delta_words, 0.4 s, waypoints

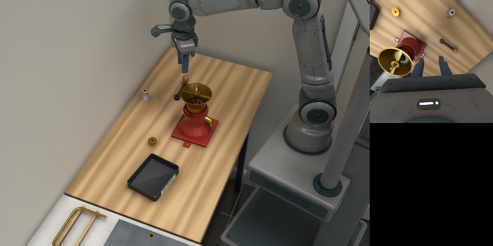R -3 990 1197, 0 100 0, -27 0 96, 38. Camera 1194, 0 73 69, 100 0 0

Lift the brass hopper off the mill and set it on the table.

R right 30 up 32 near 73 cw 25
